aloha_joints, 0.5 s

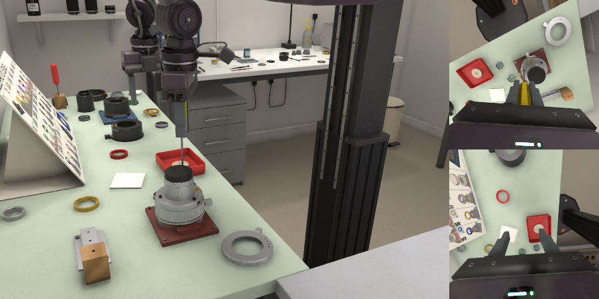R joints 88 49 -115 114 -66 -12 63, 386 -199 181, 0 0 -100, -100 1 0, 62. L joints 83 26 -106 107 -74 -11 141, 385 69 193, 0 0 -100, 49 87 0, 20. Torso joints 918. Base. Camera 611 774 471, -38 -84 -40, -91 41 1
[1.452, 0.460, -1.851, 1.872, -1.284, -0.200, 2.455, 0.18, 1.531, 0.857, -2.003, 1.996, -1.153, -0.218, 1.108, 0.57, 0.918, 0.000, 0.000, 0.000]

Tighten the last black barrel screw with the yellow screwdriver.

[1.477, 0.440, -1.934, 1.855, -1.202, -0.197, 2.003, 0.00, 1.532, 0.858, -2.002, 1.997, -1.154, -0.217, 1.108, 0.57, 0.918, 0.000, 0.000, 0.000]
